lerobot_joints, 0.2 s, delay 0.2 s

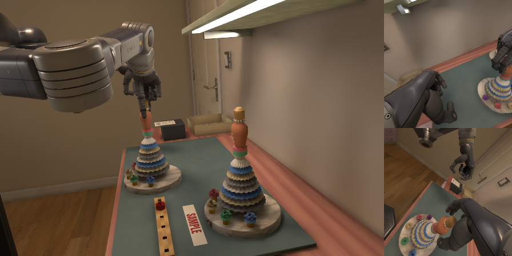R joints 31 87 -78 98 100 -67 -18, 422 12 1084, 0 0 -100, 10 99 0, 66, tips 15 6 124, 24 87 125, 7 87 125, -10 40 66, -21 39 59. L joints 75 59 -55 125 71 -93 39, 408 234 1101, 0 -34 -94, -100 0 0, 22, tips 17 -21 107, 17 -72 108, 6 -44 74, -10 -40 66, -21 -39 60. Torso joints 625. Base. Camera 422 -805 1245, 16 95 -27, 98 -19 -7
{"right_j1.pos": 31.0, "right_j2.pos": 87.3, "right_j3.pos": -77.8, "right_j4.pos": 98.4, "right_j5.pos": 100.1, "right_j6.pos": -66.8, "right_j7.pos": -18.3, "right_grip.pos": 69, "right_thumb_x.pos": 14.8, "right_thumb_y.pos": 6.4, "right_thumb_z.pos": 124.0, "right_index_x.pos": 23.7, "right_index_y.pos": 87.1, "right_index_z.pos": 125.1, "right_middle_x.pos": 6.6, "right_middle_y.pos": 87.2, "right_middle_z.pos": 125.2, "right_ring_x.pos": -10.0, "right_ring_y.pos": 40.2, "right_ring_z.pos": 65.9, "right_little_x.pos": -21.4, "right_little_y.pos": 39.2, "right_little_z.pos": 59.3, "left_j1.pos": 74.9, "left_j2.pos": 58.6, "left_j3.pos": -55.2, "left_j4.pos": 124.8, "left_j5.pos": 71.0, "left_j6.pos": -93.2, "left_j7.pos": 38.6, "left_grip.pos": 23, "left_thumb_x.pos": 16.7, "left_thumb_y.pos": -21.3, "left_thumb_z.pos": 106.7, "left_index_x.pos": 16.5, "left_index_y.pos": -72.5, "left_index_z.pos": 108.0, "left_middle_x.pos": 6.4, "left_middle_y.pos": -43.5, "left_middle_z.pos": 74.3, "left_ring_x.pos": -9.8, "left_ring_y.pos": -40.3, "left_ring_z.pos": 66.2, "left_little_x.pos": -21.4, "left_little_y.pos": -38.7, "left_little_z.pos": 59.7, "t1.pos": 624.8, "forward.pos": 0.0, "left.pos": 0.0, "turn_left.pos": 0.0}

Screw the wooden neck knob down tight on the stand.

{"right_j1.pos": 31.1, "right_j2.pos": 86.3, "right_j3.pos": -79.0, "right_j4.pos": 99.0, "right_j5.pos": 98.5, "right_j6.pos": -65.7, "right_j7.pos": -17.2, "right_grip.pos": 69, "right_thumb_x.pos": 14.8, "right_thumb_y.pos": 6.5, "right_thumb_z.pos": 124.0, "right_index_x.pos": 23.3, "right_index_y.pos": 87.8, "right_index_z.pos": 125.0, "right_middle_x.pos": 6.5, "right_middle_y.pos": 87.5, "right_middle_z.pos": 124.8, "right_ring_x.pos": -10.0, "right_ring_y.pos": 40.2, "right_ring_z.pos": 65.4, "right_little_x.pos": -21.1, "right_little_y.pos": 39.3, "right_little_z.pos": 59.3, "left_j1.pos": 74.9, "left_j2.pos": 58.7, "left_j3.pos": -55.1, "left_j4.pos": 124.8, "left_j5.pos": 71.0, "left_j6.pos": -93.3, "left_j7.pos": 38.6, "left_grip.pos": 23, "left_thumb_x.pos": 16.3, "left_thumb_y.pos": -21.5, "left_thumb_z.pos": 106.7, "left_index_x.pos": 16.5, "left_index_y.pos": -72.8, "left_index_z.pos": 108.1, "left_middle_x.pos": 6.4, "left_middle_y.pos": -43.5, "left_middle_z.pos": 74.4, "left_ring_x.pos": -9.9, "left_ring_y.pos": -40.4, "left_ring_z.pos": 66.2, "left_little_x.pos": -21.2, "left_little_y.pos": -38.7, "left_little_z.pos": 59.7, "t1.pos": 624.9, "forward.pos": 0.0, "left.pos": 0.0, "turn_left.pos": 0.0}
